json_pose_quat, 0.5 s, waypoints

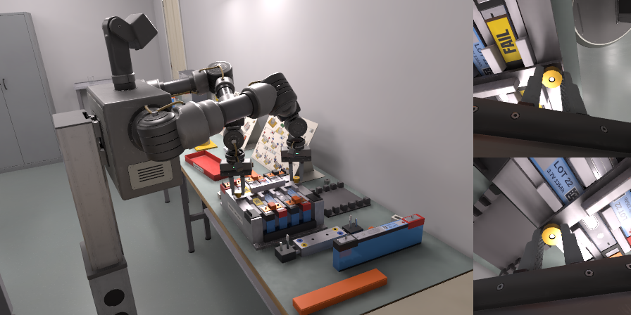R 617 -50 126, 0 0 -100, -85 53 0, 25. L 376 -25 125, 0 0 -100, -85 53 0, 25. Base. Camera -150 -1124 726, 41 84 -36, 88 -46 -8
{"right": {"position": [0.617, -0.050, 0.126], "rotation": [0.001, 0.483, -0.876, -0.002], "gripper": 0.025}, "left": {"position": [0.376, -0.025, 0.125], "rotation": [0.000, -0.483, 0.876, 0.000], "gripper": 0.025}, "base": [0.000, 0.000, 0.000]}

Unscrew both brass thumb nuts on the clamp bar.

{"right": {"position": [0.617, -0.049, 0.126], "rotation": [0.002, 0.866, -0.501, -0.001], "gripper": 0.012}, "left": {"position": [0.376, -0.024, 0.125], "rotation": [0.000, -0.865, 0.502, 0.000], "gripper": 0.012}, "base": [-0.001, 0.000, 0.000]}
